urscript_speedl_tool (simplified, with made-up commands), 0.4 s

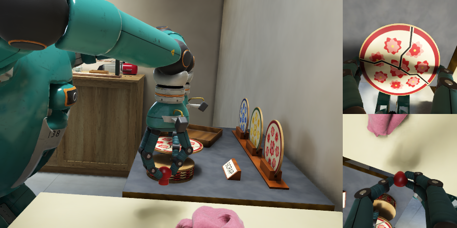R 3 253 653, 0 100 1, -92 0 -40, 20, tips 0 -19 144, 12 18 146, -12 18 146. L 27 270 881, 0 100 0, 1 0 -100, 126, tips 0 84 140, 12 -85 140, -12 -85 140. Base. Camera 338, 1 20 98, 100 -6 0

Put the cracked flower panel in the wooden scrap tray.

right: speedl(in_tool([0.000, 0.000, 0.000, 0.00, 0.00, 0.00]), a=5)
right: rq_move(244)
right: set_thumb([0.000, 0.000, 0.000])
right: set_index([0.000, 0.000, 0.000])
right: set_middle([0.000, 0.000, 0.000])
left: speedl(in_tool([0.052, -0.232, 0.003, -0.01, -0.01, -0.25]), a=5)
left: rq_move(0)
left: set_thumb([0.000, 0.000, 0.000])
left: set_index([0.000, 0.000, 0.000])
left: set_middle([0.000, 0.000, 0.000])
set_base([0.000, 0.000, 0.000])
